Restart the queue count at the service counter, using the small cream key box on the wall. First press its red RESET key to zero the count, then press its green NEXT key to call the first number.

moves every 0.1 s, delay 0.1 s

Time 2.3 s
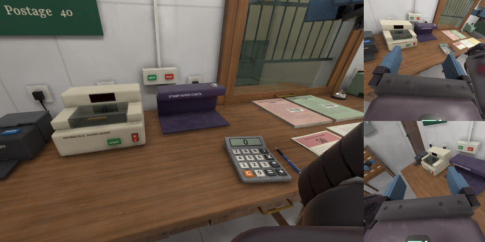C529 R562489339405507531532513594094e638539265 L427505248532507595595497468094e395529124 E441529

hold
E502490
E508465
E515431
E522401
E525385
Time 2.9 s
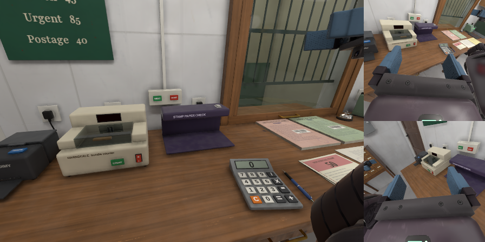C519 R566493336407507535535513593094e639543259 L428508251535507593594497465094e392533128 E443519

E524388
E519410
E512445
hold
hold
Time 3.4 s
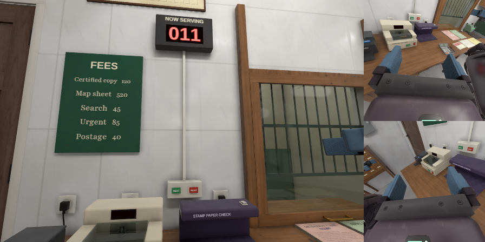C491 R577503332411507545545513588094e642553247 L430519262545507589589497455094e381543143 E449491

hold
hold
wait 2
R492504509499500497487
R484508519498500493473
R475512529496501490500
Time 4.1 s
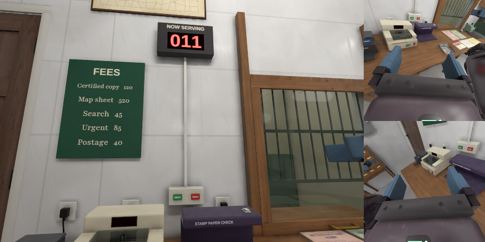C490 R577504333411508545546513588094e642552248 L431519262546507589589497454094e381543144 E449490

R471514534495502488462
R469516538495503487500
R469516540495504487478
R469517540495506488500e492446533
R469517540494507488486e490455540
